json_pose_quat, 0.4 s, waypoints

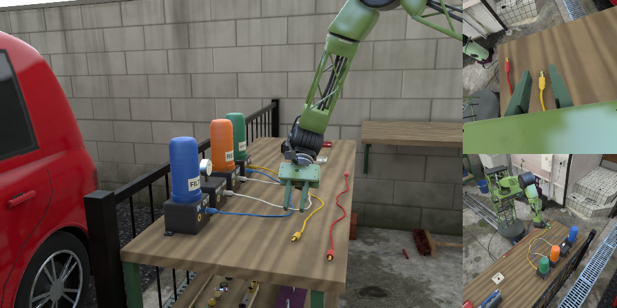R 824 200 84, -14 76 -64, 98 19 0, 32. Base. Camera 448 1116 492, 51 -82 -24, -85 -52 -3
{"arm": {"position": [0.824, 0.200, 0.084], "rotation": [0.328, -0.577, -0.697, -0.271], "gripper": 0.032}, "base": [0.000, 0.000, 0.000]}

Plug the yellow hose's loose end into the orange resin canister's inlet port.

{"arm": {"position": [0.814, 0.202, 0.029], "rotation": [0.307, -0.623, -0.656, -0.294]}}
